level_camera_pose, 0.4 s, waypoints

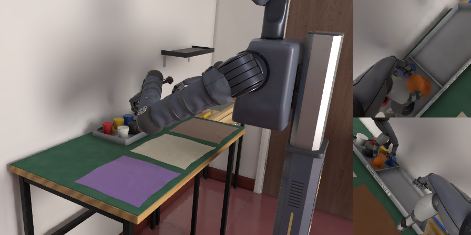R 62 419 1585, -29 96 2, -95 -29 7, 96, tips 15 -12 123, 21 106 124, 4 106 125, -13 107 122, -28 104 102. L -126 471 1444, 5 100 4, 68 0 -73, 37, tips 15 -20 124, 23 -73 125, 6 -72 125, -10 -43 56, -22 -41 51. Base. Camera 541, 2 31 95, 100 -5 0
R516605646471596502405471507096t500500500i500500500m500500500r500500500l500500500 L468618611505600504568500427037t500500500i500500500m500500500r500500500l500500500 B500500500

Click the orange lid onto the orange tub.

L468620611505600504568500427023t502461486i498521494m500519493l501501501
